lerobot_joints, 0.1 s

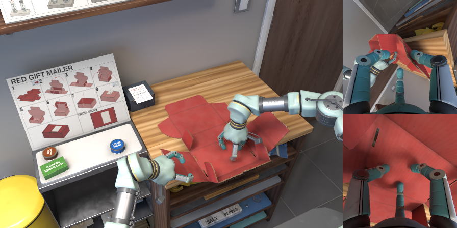R joints 103 9 -116 68 -94 87 117, 588 -43 18, 1 1 -100, -1 100 1, 52, tips 0 -34 147, 30 18 146, -28 17 147. L joints 67 57 -53 97 -92 86 95, 521 212 109, 15 -74 -66, 15 67 -72, 51, tips 0 35 147, 29 -17 146, -29 -16 147. Torso joints 288. Base. Camera -40 496 981, 66 -29 -69, -41 -91 -1
{"right_j1.pos": 102.9, "right_j2.pos": 8.6, "right_j3.pos": -115.6, "right_j4.pos": 67.7, "right_j5.pos": -94.1, "right_j6.pos": 87.0, "right_j7.pos": 116.9, "right_grip.pos": 37, "right_thumb_x.pos": 0.0, "right_thumb_y.pos": -34.3, "right_thumb_z.pos": 146.7, "right_index_x.pos": 30.5, "right_index_y.pos": 17.7, "right_index_z.pos": 146.4, "right_middle_x.pos": -28.2, "right_middle_y.pos": 17.1, "right_middle_z.pos": 146.8, "left_j1.pos": 66.5, "left_j2.pos": 57.0, "left_j3.pos": -52.6, "left_j4.pos": 97.3, "left_j5.pos": -92.2, "left_j6.pos": 85.8, "left_j7.pos": 94.7, "left_grip.pos": 36, "left_thumb_x.pos": 0.0, "left_thumb_y.pos": 34.5, "left_thumb_z.pos": 147.0, "left_index_x.pos": 28.5, "left_index_y.pos": -16.7, "left_index_z.pos": 146.3, "left_middle_x.pos": -28.8, "left_middle_y.pos": -16.1, "left_middle_z.pos": 146.6, "t1.pos": 288.5, "forward.pos": 0.0, "left.pos": 0.0, "turn_left.pos": 0.0}

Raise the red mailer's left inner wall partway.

{"right_j1.pos": 101.7, "right_j2.pos": 8.2, "right_j3.pos": -116.1, "right_j4.pos": 67.4, "right_j5.pos": -94.3, "right_j6.pos": 86.5, "right_j7.pos": 117.3, "right_grip.pos": 46, "right_thumb_x.pos": 0.0, "right_thumb_y.pos": -34.5, "right_thumb_z.pos": 147.4, "right_index_x.pos": 39.6, "right_index_y.pos": 26.6, "right_index_z.pos": 149.3, "right_middle_x.pos": -34.2, "right_middle_y.pos": 18.1, "right_middle_z.pos": 147.8, "left_j1.pos": 71.4, "left_j2.pos": 53.3, "left_j3.pos": -52.8, "left_j4.pos": 99.0, "left_j5.pos": -94.4, "left_j6.pos": 87.2, "left_j7.pos": 101.8, "left_grip.pos": 35, "left_thumb_x.pos": 0.0, "left_thumb_y.pos": 32.8, "left_thumb_z.pos": 146.7, "left_index_x.pos": 29.0, "left_index_y.pos": -16.3, "left_index_z.pos": 146.3, "left_middle_x.pos": -29.5, "left_middle_y.pos": -16.3, "left_middle_z.pos": 147.5, "t1.pos": 288.0, "forward.pos": 0.1, "left.pos": 0.0, "turn_left.pos": 0.0}
